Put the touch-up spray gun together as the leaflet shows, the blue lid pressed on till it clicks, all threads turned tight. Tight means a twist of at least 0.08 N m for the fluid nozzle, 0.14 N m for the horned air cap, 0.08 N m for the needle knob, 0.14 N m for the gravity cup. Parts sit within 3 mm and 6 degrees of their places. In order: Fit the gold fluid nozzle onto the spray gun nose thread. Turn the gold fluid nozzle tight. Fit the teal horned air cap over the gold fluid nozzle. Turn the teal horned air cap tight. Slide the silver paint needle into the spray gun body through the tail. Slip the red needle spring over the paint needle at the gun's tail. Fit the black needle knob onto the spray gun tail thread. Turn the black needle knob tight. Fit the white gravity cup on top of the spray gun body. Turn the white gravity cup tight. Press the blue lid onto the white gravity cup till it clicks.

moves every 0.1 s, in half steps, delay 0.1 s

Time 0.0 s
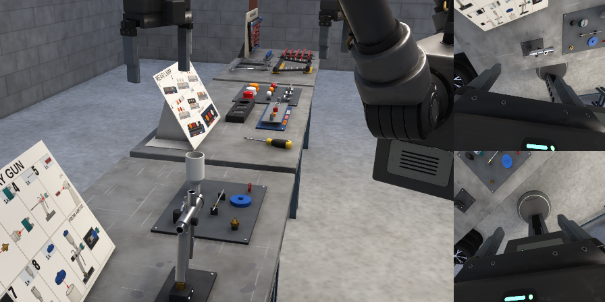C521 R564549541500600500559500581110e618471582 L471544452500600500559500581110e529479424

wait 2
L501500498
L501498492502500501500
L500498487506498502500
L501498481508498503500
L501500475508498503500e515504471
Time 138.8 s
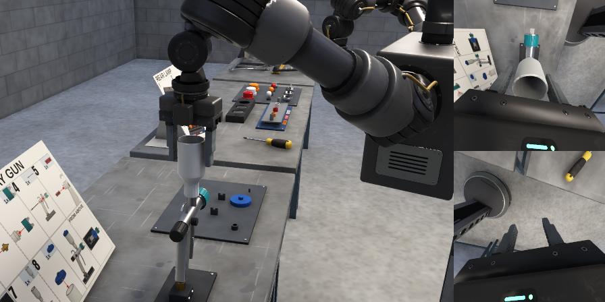C521 R584597631500600500470500595052e640521653 L483590469500600500599500486061e500509411

L502498501500474500492
L503498499500496500492
L500498500500500500492
hold
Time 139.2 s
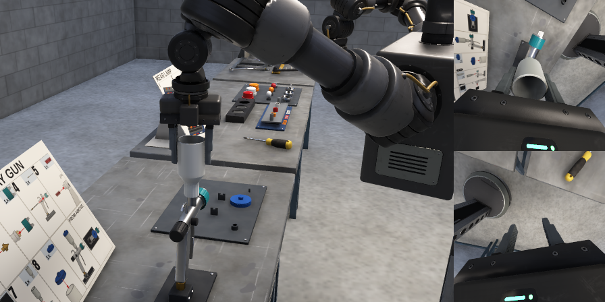C521 R584597631500600500470500595052e640521653 L483590469500600500600500498053e500509411

L500498500500510500500
L500498500500552500500
L500498500500596500500e503496499
L500498500500616500500
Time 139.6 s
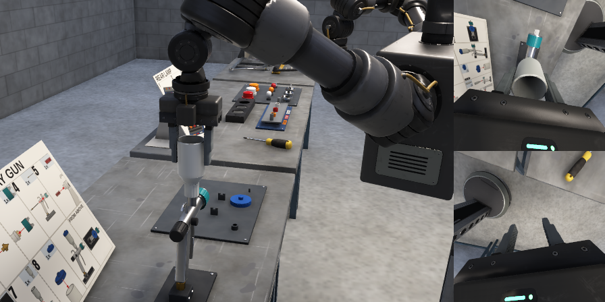C521 R584597631500600500470500595052e640521653 L483590469500600500596500473053e500509411

L500498500500622500500e504494500
L500498500500622500500
L500498500500620500500
L500498500500622500500e504494501
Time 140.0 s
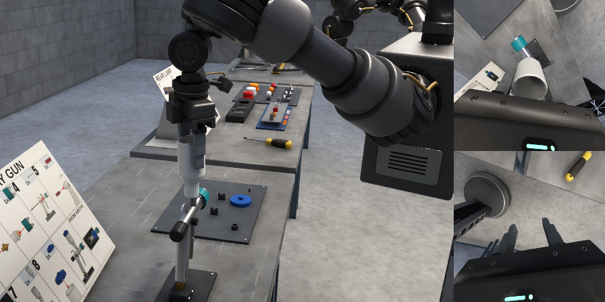C521 R584597631500600500470500595052e640521653 L483590469500600500529500404053e501509411

L500498500500622500500
L500498500500622500500
L500498500500622500500e504494501
L500498500500624500500
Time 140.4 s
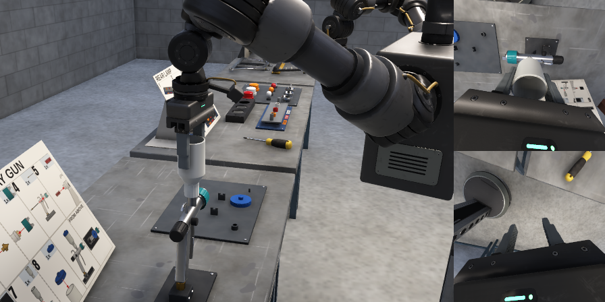C521 R584597631500600500470500595052e640521653 L483590469500600500443500418053e501508411

L500498500500622500500
L500498500500622500500e503492503
L500498500500620500500
L500498500500622500500
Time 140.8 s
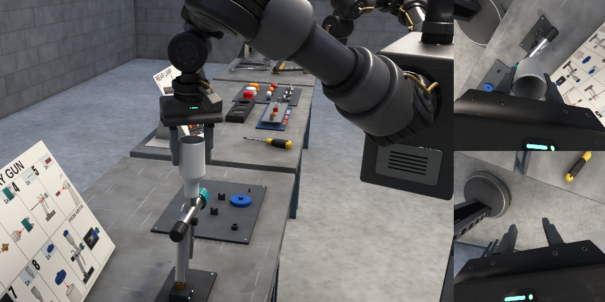C521 R584597631500600500470500595052e640521653 L483590469500600500400500493053e502506412

L500498500500624500500e503494503
L500498500500622500500
L500498500500622500500
L498498499500622500500e504494501
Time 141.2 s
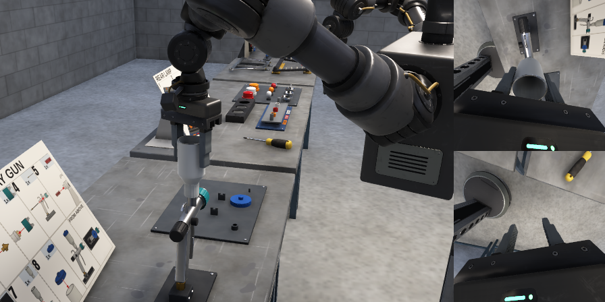C521 R584597631500600500470500595052e640521653 L483590469500600500433500574053e502506412

L498498499500614500500
L500498500499572502500
hold
L498498499500504500500
